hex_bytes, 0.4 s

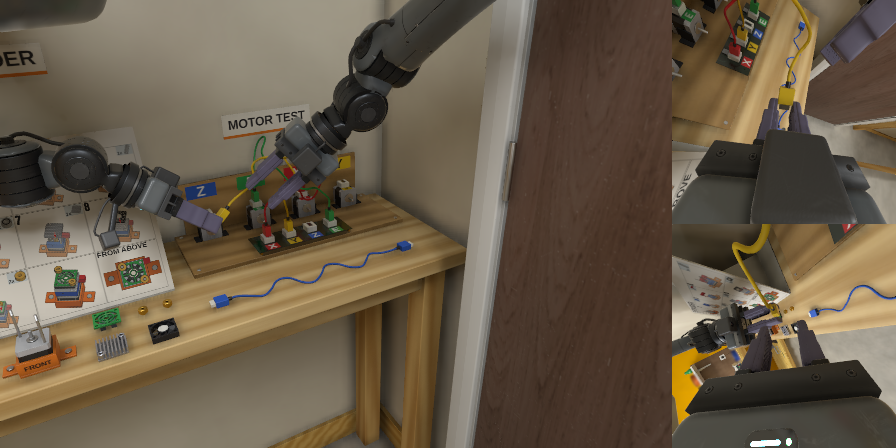R -124 294 732, -75 66 -2, 66 75 7, 38. L -217 344 722, 74 61 29, 54 -27 -80, 19. Base. Camera 479, -1 44 90, 100 2 0

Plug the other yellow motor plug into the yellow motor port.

843750A9080E7A96C3995800800800800800800FFF800800800
